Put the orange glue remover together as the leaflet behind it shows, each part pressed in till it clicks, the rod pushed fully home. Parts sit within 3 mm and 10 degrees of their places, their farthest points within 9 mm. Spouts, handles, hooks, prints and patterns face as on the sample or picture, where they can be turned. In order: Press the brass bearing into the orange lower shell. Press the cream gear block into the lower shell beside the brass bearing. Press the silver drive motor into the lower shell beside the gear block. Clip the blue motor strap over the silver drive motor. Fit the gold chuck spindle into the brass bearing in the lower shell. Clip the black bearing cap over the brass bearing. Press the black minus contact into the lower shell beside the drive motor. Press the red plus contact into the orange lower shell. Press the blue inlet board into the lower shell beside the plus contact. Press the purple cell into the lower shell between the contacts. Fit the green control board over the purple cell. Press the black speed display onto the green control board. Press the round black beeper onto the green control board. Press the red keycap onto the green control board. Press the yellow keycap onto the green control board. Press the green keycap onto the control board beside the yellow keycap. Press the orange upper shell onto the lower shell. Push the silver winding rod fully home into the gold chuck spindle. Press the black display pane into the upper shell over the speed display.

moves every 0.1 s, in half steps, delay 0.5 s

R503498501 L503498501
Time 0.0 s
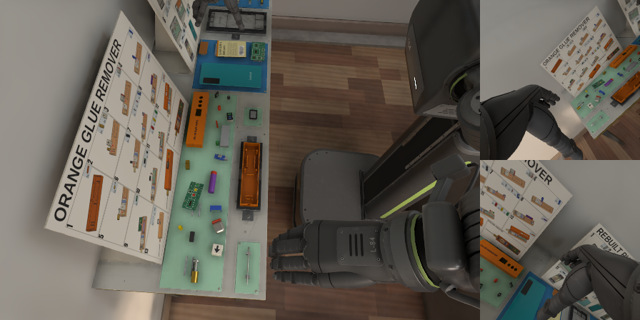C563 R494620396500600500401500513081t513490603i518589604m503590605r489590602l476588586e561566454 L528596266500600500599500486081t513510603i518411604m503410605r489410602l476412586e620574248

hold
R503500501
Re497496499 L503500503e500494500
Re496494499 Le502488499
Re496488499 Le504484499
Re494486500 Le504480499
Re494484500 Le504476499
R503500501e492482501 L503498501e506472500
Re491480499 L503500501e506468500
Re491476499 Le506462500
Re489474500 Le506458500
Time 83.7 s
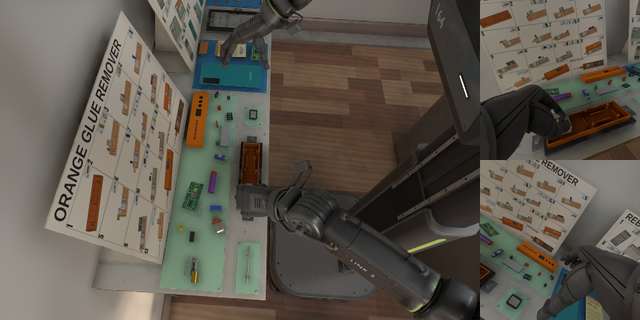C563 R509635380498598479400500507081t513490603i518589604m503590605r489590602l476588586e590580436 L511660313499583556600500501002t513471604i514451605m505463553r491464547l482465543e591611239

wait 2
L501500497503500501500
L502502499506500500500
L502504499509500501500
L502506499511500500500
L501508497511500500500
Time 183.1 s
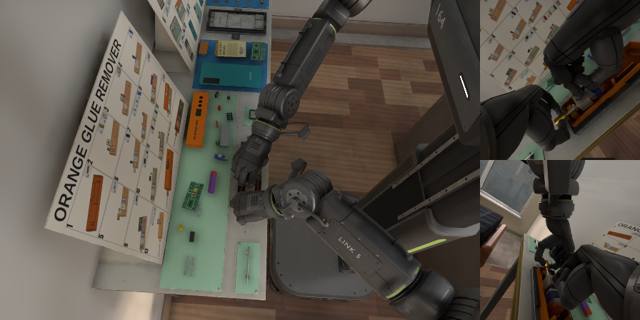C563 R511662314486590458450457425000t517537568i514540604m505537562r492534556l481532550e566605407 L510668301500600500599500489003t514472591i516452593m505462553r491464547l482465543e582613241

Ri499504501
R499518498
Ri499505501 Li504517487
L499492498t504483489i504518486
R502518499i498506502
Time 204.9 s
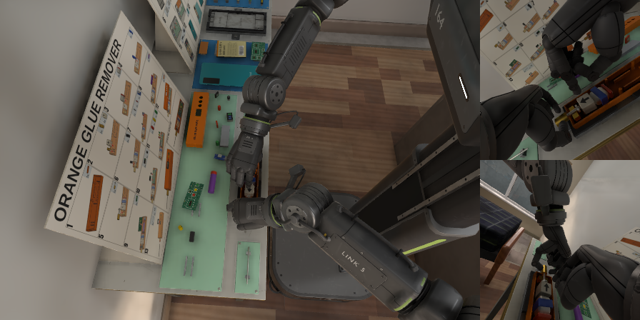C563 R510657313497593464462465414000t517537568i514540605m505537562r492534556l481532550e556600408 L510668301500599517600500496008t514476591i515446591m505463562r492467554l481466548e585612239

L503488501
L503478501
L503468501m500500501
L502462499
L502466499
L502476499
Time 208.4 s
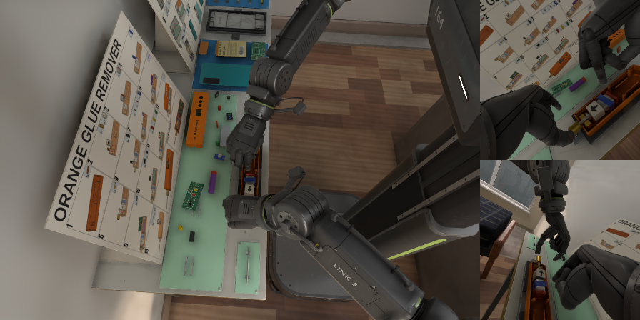C563 R510654325495595468447470420000t517537568i514540605m505537562r492534556l481532550e564600414 L506661299503599517598500480024t513485605i513434606m505463563r492467555l482467550e579609232

R498466621506552487500 L458496477504552499500t500497500m500500501r500500501
R498466621505552485500 L457496475504552499500i500504499m500500501
R498468621504550486500 L457496475503550497500t501493499i501508498m500500498r500500498l500500499
R497468618501550485500 L458494477503550497500t500501500i500501500m500500499r500501500l500500501
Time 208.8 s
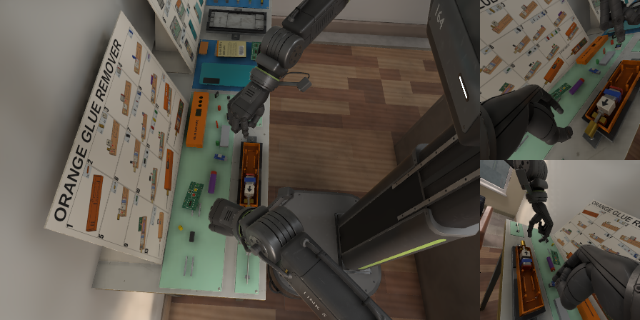C563 R509649346494596474424479439000t517537568i514540605m505537562r492534556l481532550e581596423 L499661296509598517588500452013t513479604i513443605m505463562r492466555l482467550e563601221

R496472605502544487500 L456494477503550497500t500497499i500503499r500500499l501500500e432466511
R498476585500538489500 L457494479503550497500t499502501i499496501m500500501r500500501l500500501
R500484559502526493500 L457494481501552497500
R500490536501516496500 L459494480501552497500
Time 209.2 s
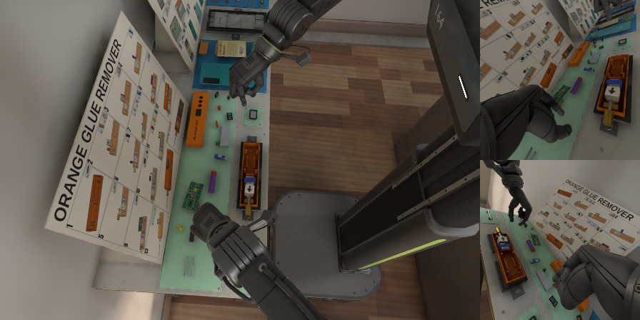C563 R508644365495598479409487462000t517537568i514540605m505537562r492534556l481532550e589590429 L493661292515598515571500429007t513475604i513448605m505464562r492466555l482467550e550593217

L460494482502552499500
L461496480503552497500
L462496482503552497500
L462496483501550497500
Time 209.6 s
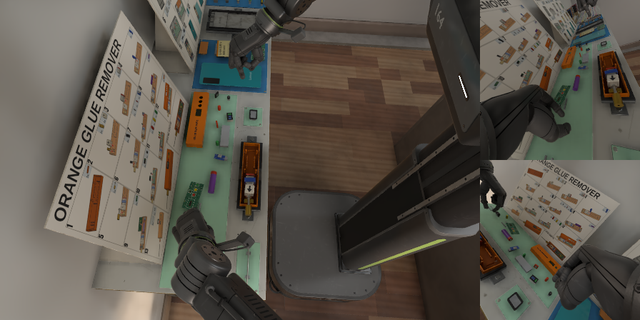C563 R507640379496598480402493482000t517537568i514540605m505537562r492534556l481532550e594584433 L486660289520597511550499413008t513475604i513447605m505464562r492466555l482467550e540589220

L468494486501544497500
L475494488500536500500
L484496491500524500500
L492498494
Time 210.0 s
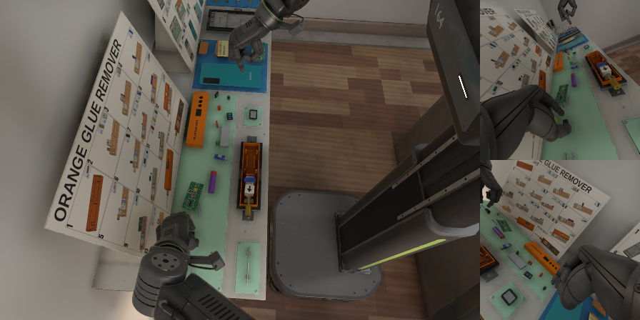C563 R507640381497598480401494485000t517537568i514540605m505537562r492534556l481532550e594583433 L481660286524597506527500404009t512476605i513446605m505463562r492466556l482467550e534589225

L497498497
hold
hold
hold
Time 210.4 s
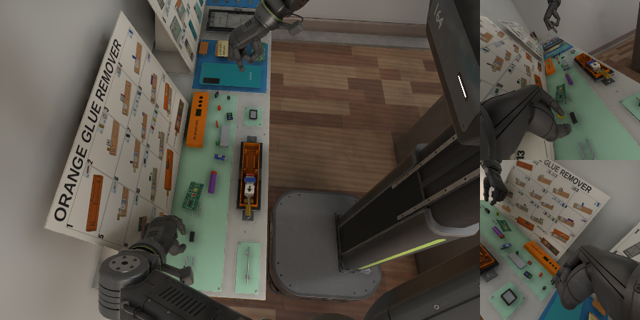C563 R507640382497598480401494485000t517537568i514540605m505537562r492534556l481532550e594583433 L475659284526597502505500400009t512476605i513446605m505463562r492466556l482467550e526588235

hold
hold
hold
L504500501
L508502504
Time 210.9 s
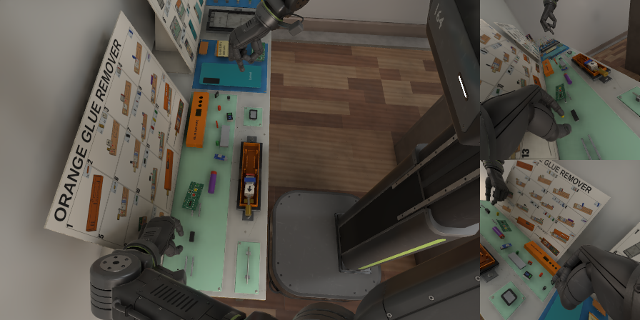C563 R507640382497598480401494485000t517537568i514540605m505537562r492534556l481532550e594583433 L474659283526597500501500400009t512476605i513446605m505463562r492466556l482467550e524587237

L517504511
L525508517
L530516519
L527522518
L519524512
L511524507
L505518502
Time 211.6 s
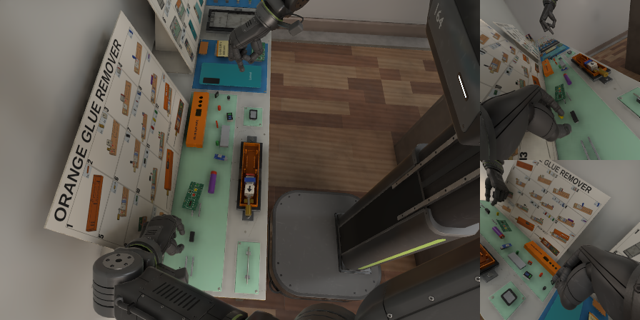C563 R507640382497598480401494485000t517537568i514540605m505537562r492534556l481532550e594583433 L475660284526597500501500400009t512476605i513446605m505463562r492466556l482467550e524587237

hold
L502504499
hold
hold
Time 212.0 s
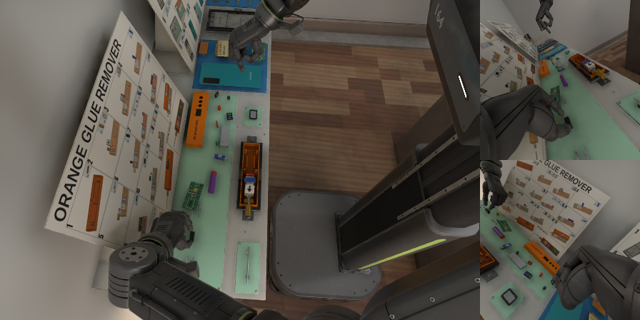C563 R507639382497598480401494485000t517537568i514540605m505537562r492534556l481532550e594583433 L479663287526597500501500400009t512476605i513446605m505463562r492466556l482467550e526589237

hold
hold
Lt500496500i500502500
Lt500496499
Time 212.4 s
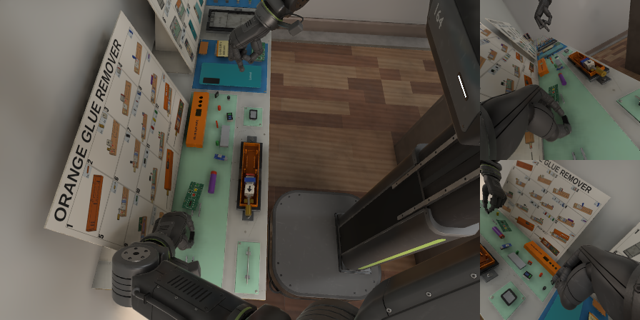C563 R507640382497598480401494485000t517537568i514540605m505537562r492534556l481532550e594583433 L479665287526597500501500400009t512476605i513446605m505463562r492466556l482467550e526590238

Lt501492498i501506498m500500499r500500499l500500499
Li501507498m500500497r500500497l501500498
Lt500496499i500504499
Li500502500m500500497l501500498
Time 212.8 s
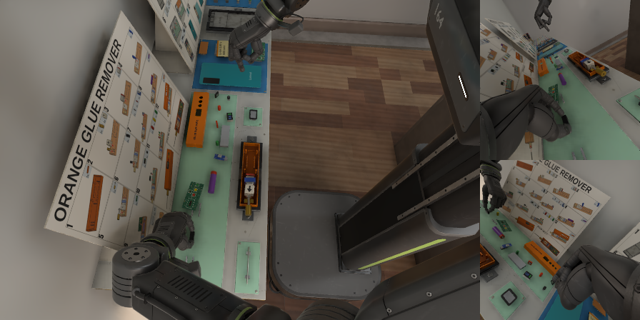C563 R507640382497598480401494485000t517537568i514540605m505537562r492534556l481532550e594583433 L479665287526597500501500400009t512476605i513446605m505463562r492466556l482467550e526590238

Lr500500498l500500498
Lm500500498
Lr500499498
Lt500496499i500503499m500500498l500499499
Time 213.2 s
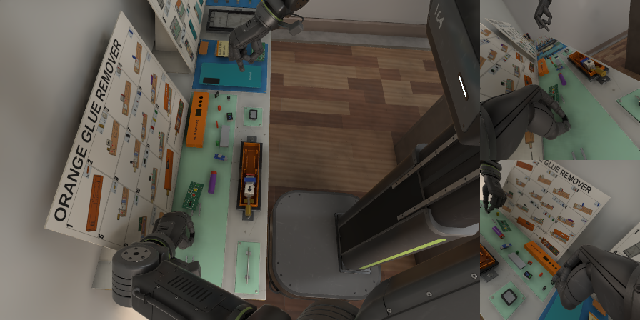C563 R507640382497598480401494485000t517537568i514540605m505537562r492534556l481532550e594583433 L479665287526597500501500400001t513471604i513450604m505463560r492466554l482467549e526590238

Li501504499r500499498l500499498
Lt501494498i501506498m500500498
Lt501493498i501507498m500500498r500500498l500500498
L504498499t501492498m500500498r500499498l500499498
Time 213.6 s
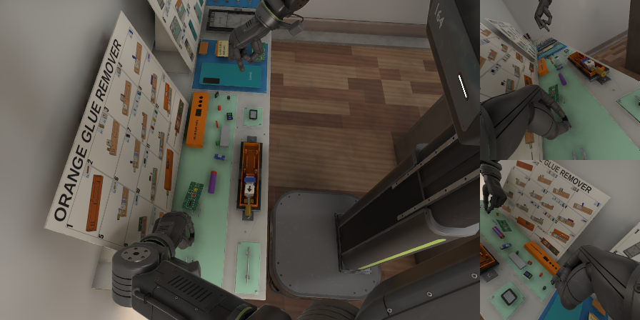C563 R507640382497598480401494485000t517537568i514540605m505537562r492534556l481532550e594583433 L479665287526597500501500400001t513471604i513450605m505463557r492466551l482467547e526590238

L504488499m500499498
L504478499
L505464502500496500500i501507497r499499499
L510458505500488500500e508484461
L518464509500476500500
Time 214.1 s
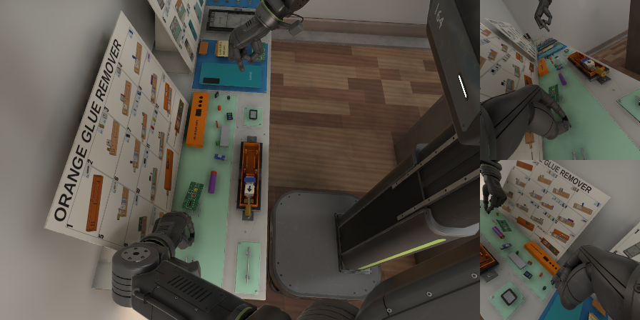C563 R507640382497598480401494485000t517537568i514540605m505537562r492534556l481532550e594583433 L479665287526597500501500400001t513471604i513450605m505463555r492465549l482466544e526590238

L528472514500464500500
L536484517502456499500
L539490520502450499500
L539496520502448499500
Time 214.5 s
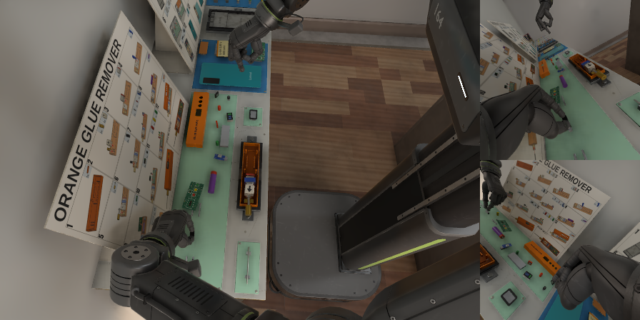C563 R507640382497598480401494485000t517537568i514540605m505537562r492534556l481532550e594583433 L479662287526597500502500400002t513470604i513450605m505462553r492464547l482465543e527590236

L541498522502446499500
L541498522502446499500
L541498522502446499500
L541498522502446499500
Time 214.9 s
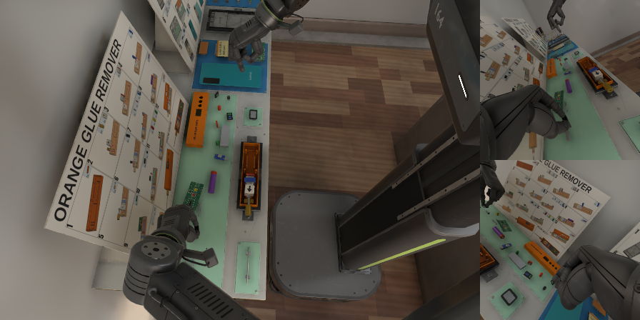C563 R507640381497598480401494485000t517537568i514540605m505537562r492534556l481532550e594583433 L483658290525597505520499402002t513470604i513450604m505462553r491464547l482465543e531588228

L542498523503446501500
L542498523503446501500
L543498525503446501500
L540498524502444499500
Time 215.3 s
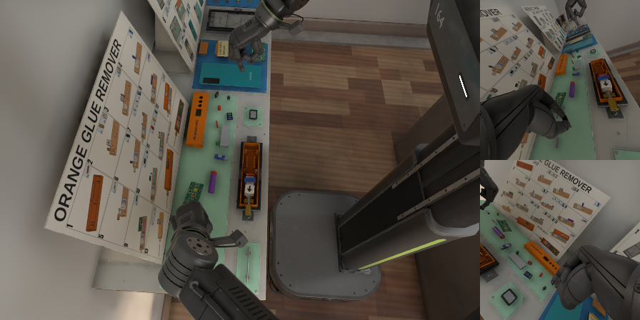C563 R507640381497598480401494485000t517537568i514540605m505537562r492534556l481532550e594583433 L489657293523597511547499412002t513470604i513450604m505462553r491464547l482465543e538588221

L540498524500444500500
L540498522500444500500
L540498522501444502500
L539498520501444502500
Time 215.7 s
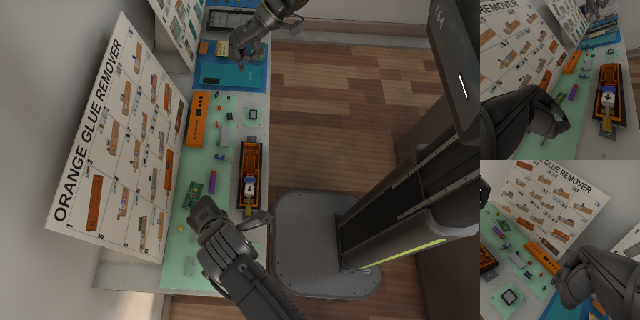C563 R507640381497598480401494485000t517537568i514540605m505537562r492534556l481532550e594583433 L495658297519597518570500428002t513470604i513450604m505462553r491464547l482465543e545590217

L539500520501444502500
L541500520499444503500
L539500520498446501500
L536502517498454501500e569536558
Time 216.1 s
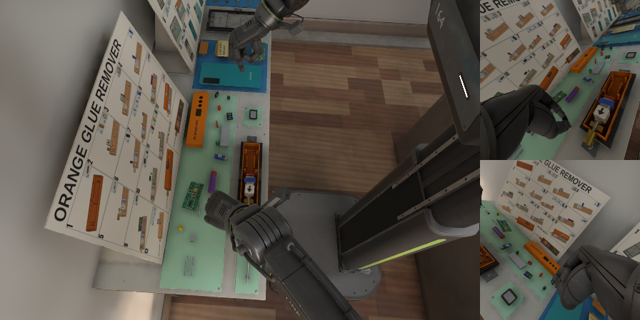C563 R507640381497598480401494485000t517537568i514540605m505537562r492534556l481532550e594583433 L501657301513596523587499451002t513470604i513450604m505462553r491464547l482465543e557597219

L528504514498462501500e553526549
L520506510500474500500
hold
hold
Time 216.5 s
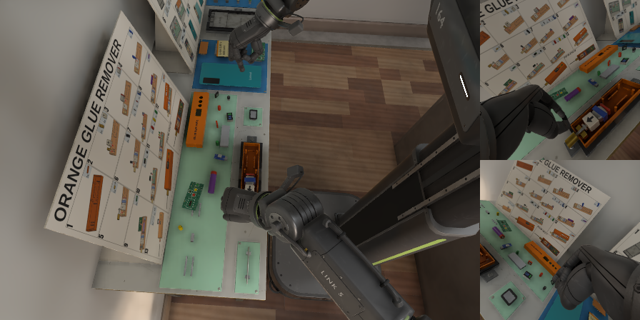C563 R507640382497598480401494485000t517537568i514540605m505537562r492534556l481532550e594583433 L506657304506596526598500479002t513470604i513450604m505462553r491464547l482465543e570605226

hold
hold
L502500499
hold
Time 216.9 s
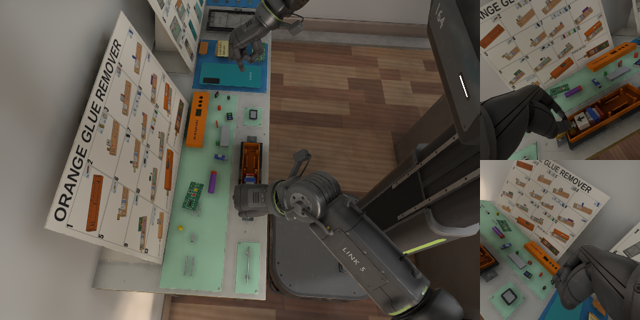C563 R507640382497598480401494485000t517537568i514540605m505537562r492534556l481532550e594583433 L510658306500597526600500499002t513470604i513450604m505462553r491464547l482465543e580610234

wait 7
L503498497
hold
hold
L501500497
hold
hold
hold
L502502499
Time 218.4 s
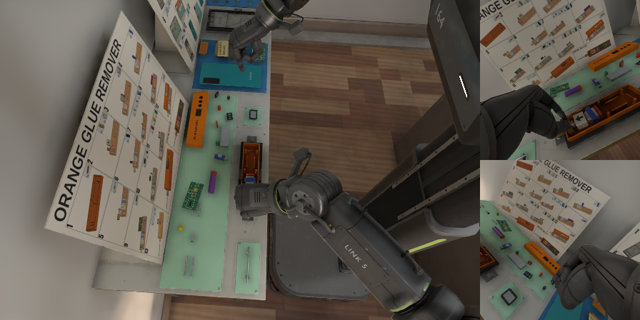C563 R507640382497598480401494485000t517537568i514540605m505537562r492534556l481532550e594583433 L511658307500597526600500500002t513470604i513450604m505462553r491464547l482465543e581610235

L501510497
L501516497
L501518497
L502516499
L502512499
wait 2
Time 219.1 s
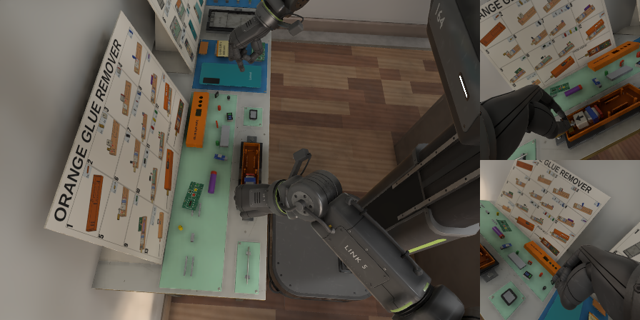C563 R507640382497598480401494485000t517537568i514540605m505537562r492534556l481532550e594583433 L511659307500597526600500500002t513470604i513450604m505462553r491464547l482465543e581610235

hold
hold
L501502497
hold
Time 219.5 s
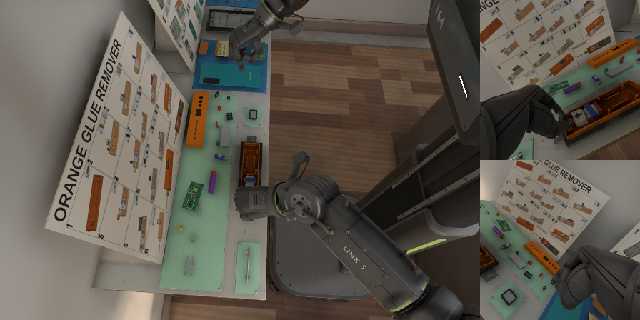C563 R507640382497598480401494485000t517537568i514540605m505537562r492534556l481532550e594583433 L511661306500597526600500500002t513470604i513450604m505462553r491464547l482465543e581611236

L501506497
L502508499498498501500
L502510499
L502512499
L502510499500500500500
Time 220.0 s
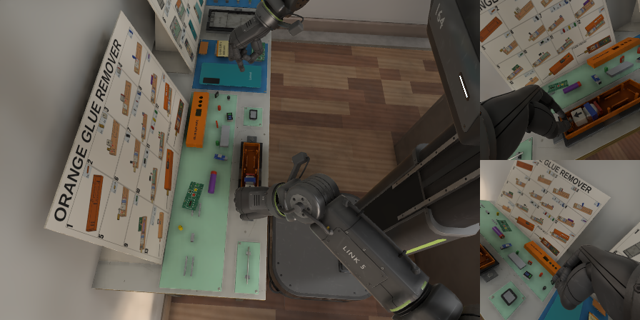C563 R507640382497598480401494485000t517537568i514540605m505537562r492534556l481532550e594583433 L511662307500597526600500500002t513470604i513450604m505462553r491464547l482465543e581611236

hold
hold
hold
L499506498
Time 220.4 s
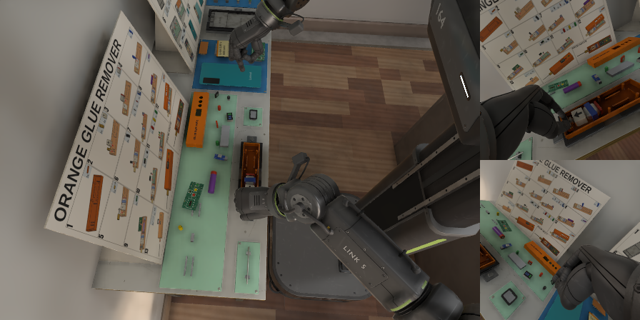C563 R507639382497598480401494485000t517537568i514540605m505537562r492534556l481532550e594583433 L511662306500597526600500501002t513470604i513450604m505462553r491464547l482465543e582611236

L499502498
hold
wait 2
Ri500501500
Rt500500506i499507502
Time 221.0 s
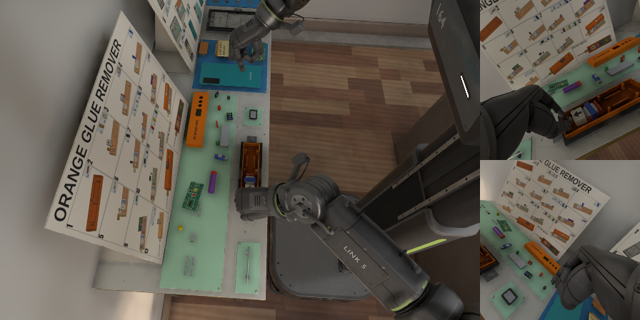C563 R507640382497598480401494485000t517537568i514540605m505537562r492534556l481532550e594583433 L511662306500597526600500501002t513470604i513450604m505462553r491464547l482465543e582611236

Rt499493525i498524504
Rt497473536i498538502l501500500
Rt496457528i500539497
Rt497461512i500527495
Rt498475500
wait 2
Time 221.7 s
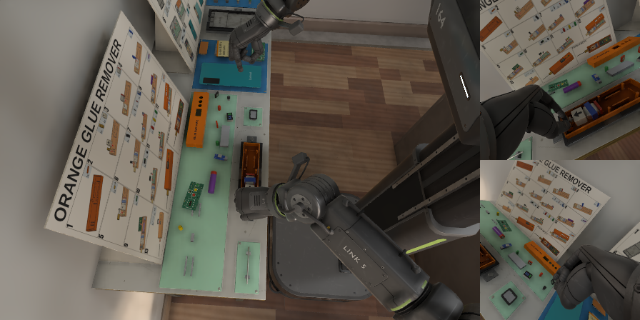C563 R507639382497598480401494485000t517537576i513549607m505537562r492534556l481532550e594583433 L511662306500597526600500501002t513470604i513450604m505462553r491464547l482465543e582611236

hold
hold
hold
L499500498
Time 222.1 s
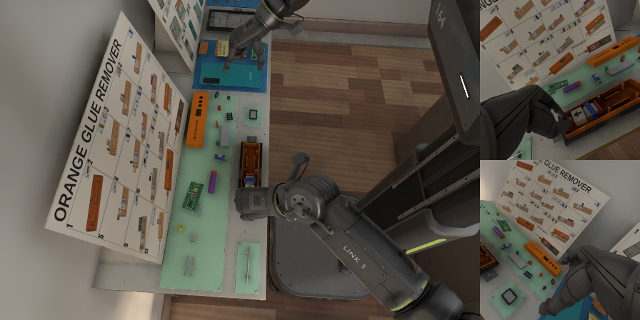C563 R507639382497598480401494485054t513494604i513584605m505537562r492534556l482532550e594583433 L511662306500597526600500501002t513470604i513450604m505462553r491464547l482465543e582611236

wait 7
Rt500502501i500499500 L502500499m500500499
Rt500509500i500495499 Lt500494498i501505499m500501500
R497502499500496500500t500513495i500489491 Lt500499499i500501500m500501504r500500502l501501503
R490512501504488499500t500514490i500491490 L501492497t499504500i499496501m500502506r501503505l501503504
R480522505506480500500t500512487i500491487 L501482496t499506501i499495501m500500505r500502504l500501504
R469536509510468499500t501511491i501491493 L497466486t499506501i499495501m500500503
R459544510511460500500t501511495i501490496 L492454471498502501500i500498500m500500502r500500502l500500501
R453550512513454502500t501510498i501491499 L485446444498504501500t500501500m500500502l501501502
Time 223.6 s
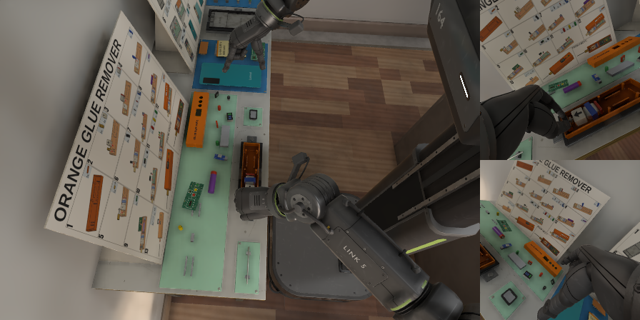C563 R507639382497598480401494485055t512492604i513583606m505537562r492534556l482532550e594583433 L511662306500597526600500501002t513470604i513450604m506462553r491464547l482465543e582611236

R450554513513450502500t501510500 L475440417496506501500r500500502
R448554514514450504500t501507500i501495500 L471440394496506499500m500500502r500500502
R448554514514448504500t500500501i500499499 L467440380496506499500l500500501e469428392
R450554513515448505500t499496499i500496499m500500499r500500499l500501499 L465440375496508499500r500500502
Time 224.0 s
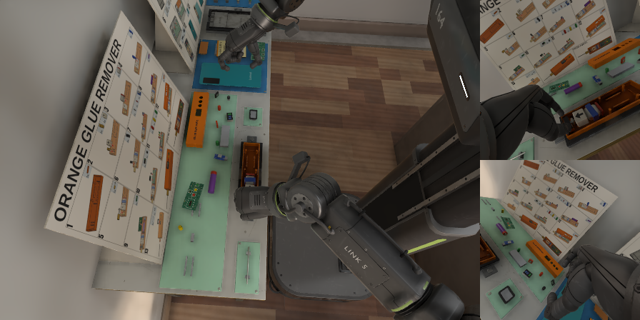C563 R505642382499598482403495476030t513510592i513568593m505537562r492534556l482532550e590583434 L511660306500597526600500501008t512475605i513446606m506464559r491466552l482467547e582610236

R451554513515450505500t500498499i500498500m499500500r500499500l500501500 L465442377496508499500r500500501
R457548511513454506500i500500501m500499500 L469448392496506501500
R465540510511462507500t500503499i500498499m500500499r500500499l501500500 L475458411496506501500
R477526506506474506500t500501500i500499500m501500500r500501500l501500500 L484472442
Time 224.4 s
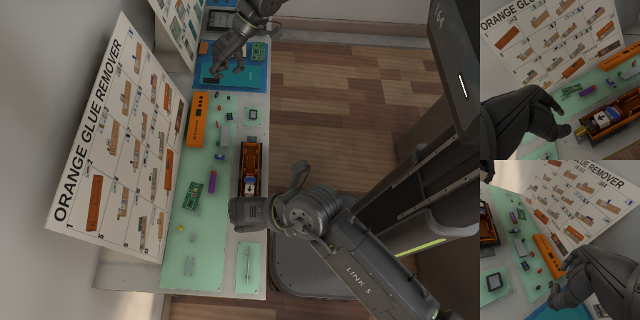C563 R496652385503599490414497449013t514522591i514558592m505537562r492534556l482532550e575583433 L507651293500597524600500498009t512476605i513445605m506464561r492466554l482468549e578603222

R487516505504484505500 L492484465
Rt500503500i500497500m500500499r500500499 L498492484
Rt500500501i500499500m500500501r500499500
Rt500503499i500497499m499500500r500500499
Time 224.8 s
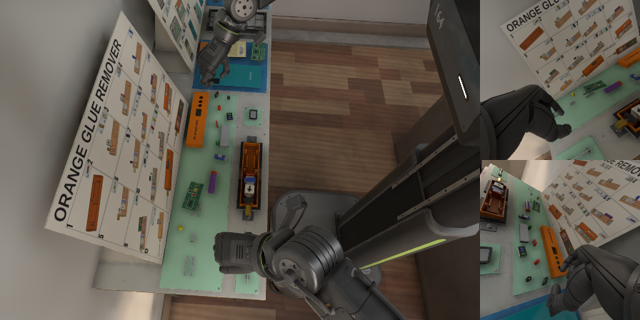C563 R490660387502600497428499431014t514520590i514557591m505536562r492533556l482533550e568586429 L502643277501598522600500495009t512476605i513445605m506464562r492466555l482468550e575592209

Rt501500500i500502500m500500501r500500501
hold
Rt500500501
hold
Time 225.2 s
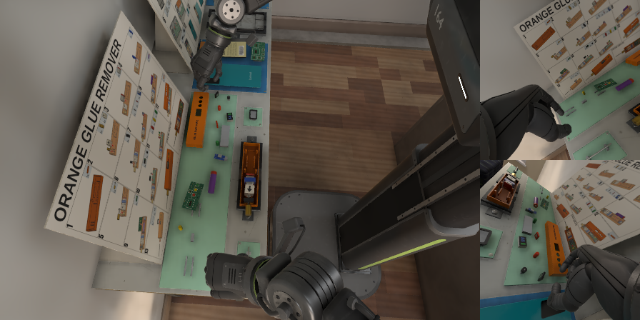C563 R486663388500600500437500423011t514522590i515554591m506536561r492534555l482533550e564588426 L500640269501598521600500493009t512476605i513445605m506464562r492466555l482468550e574585203

hold
hold
hold
R504498499
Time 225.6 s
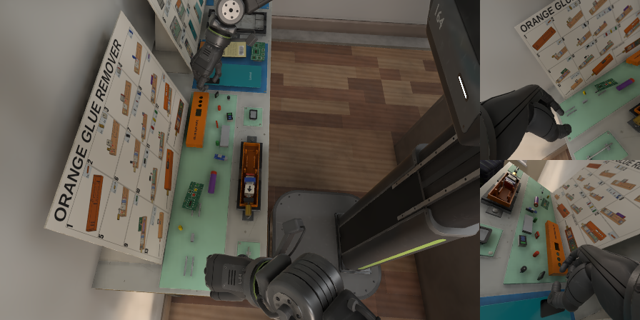C563 R486663388500600500437500423011t515523590i515556591m506536562r492534556l483533550e564588426 L499639269501598521600500493009t512476605i513445605m506464562r492466555l482468550e574585203

R508500497
R514504491499502498500
R522510484501504497500
R523518481
R521522482500504500500
R515524488
R508522493
R506516498
